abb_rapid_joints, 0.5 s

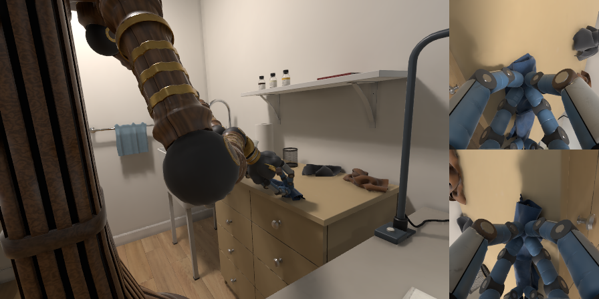R joints 87 37 -134 120 -15 -74 -66, 579 -194 190, 69 -12 -71, -38 78 -50, 9, tips 0 -14 179, 15 0 179, 0 15 179, -15 0 179. L joints 24 63 -126 108 4 -76 -28, 606 -40 189, 69 -12 -71, 61 62 49, 10, tips 0 15 179, 15 0 179, 0 -15 179, -15 0 179. Torso joints 463. Base. Camera 0 -781 494, 48 86 -18, 86 -50 -7
T_ROB_R: MoveAbsJ [87.1,36.8,-133.6,120.0,-15.3,-73.6,-66.4], vmax, fine, tool0;
T_ROB_R: g_MoveTo 9.4;
T_ROB_R: Set_thumb [0.0,-14.4,179.2];
T_ROB_R: Set_index [14.7,0.0,179.3];
T_ROB_R: Set_middle [0.0,14.6,178.8];
T_ROB_R: Set_ring [-14.7,-0.3,178.9];
T_ROB_L: MoveAbsJ [23.8,63.3,-126.4,108.4,4.0,-76.3,-28.3], vmax, fine, tool0;
T_ROB_L: g_MoveTo 10.1;
T_ROB_L: Set_thumb [0.0,15.0,179.0];
T_ROB_L: Set_index [15.1,0.2,178.5];
T_ROB_L: Set_middle [0.0,-14.8,178.7];
T_ROB_L: Set_ring [-14.9,0.4,178.8];
Set_torso [463.4];
Set_base [0.0,0.0,0.0];

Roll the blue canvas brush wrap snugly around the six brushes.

T_ROB_R: MoveAbsJ [86.7,37.0,-135.7,116.5,-19.6,-70.2,-62.4], vmax, fine, tool0;
T_ROB_R: g_MoveTo 9.7;
T_ROB_R: Set_index [14.6,0.1,179.3];
T_ROB_R: Set_middle [0.0,14.9,179.0];
T_ROB_R: Set_ring [-14.6,-0.3,178.9];
T_ROB_L: MoveAbsJ [23.5,61.3,-128.2,105.4,-0.4,-75.4,-26.4], vmax, fine, tool0;
T_ROB_L: Set_thumb [0.0,15.2,179.1];
T_ROB_L: Set_index [15.2,0.2,178.5];
T_ROB_L: Set_middle [0.0,-15.1,178.9];
T_ROB_L: Set_ring [-15.0,0.4,178.8];
